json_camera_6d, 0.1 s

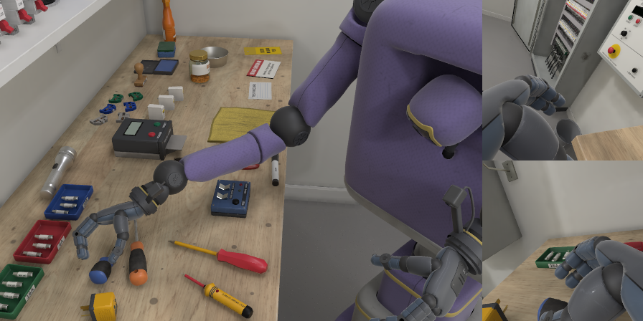R -268 177 824, -16 93 -34, -99 -15 4, 41, tips 17 13 105, 26 70 107, 7 70 107. L 194 184 608, -82 26 50, 18 -72 67, 83, tips 17 11 104, 26 -92 107, 7 -92 107. Camera 1574, 0 -81 -58
{"right": {"position": [-0.268, 0.177, 0.824], "rotation": [0.018, -0.339, -0.941, -0.988, -0.152, 0.036], "gripper": 0.041, "thumb": [0.017, 0.013, 0.105], "index": [0.026, 0.070, 0.107], "middle": [0.007, 0.070, 0.107]}, "left": {"position": [0.194, 0.184, 0.608], "rotation": [-0.538, -0.640, -0.548, 0.180, -0.723, 0.667], "gripper": 0.083, "thumb": [0.017, 0.011, 0.104], "index": [0.026, -0.092, 0.107], "middle": [0.007, -0.092, 0.107]}}

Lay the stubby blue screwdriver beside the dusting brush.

{"right": {"position": [-0.270, 0.202, 0.823], "rotation": [0.018, -0.338, -0.941, -0.988, -0.152, 0.036], "gripper": 0.037, "thumb": [0.017, 0.015, 0.105], "index": [0.026, 0.065, 0.107], "middle": [0.007, 0.065, 0.107]}, "left": {"position": [0.194, 0.184, 0.608], "rotation": [-0.537, -0.641, -0.548, 0.181, -0.722, 0.668], "gripper": 0.083, "thumb": [0.017, 0.011, 0.104], "index": [0.026, -0.092, 0.107], "middle": [0.007, -0.092, 0.107]}}
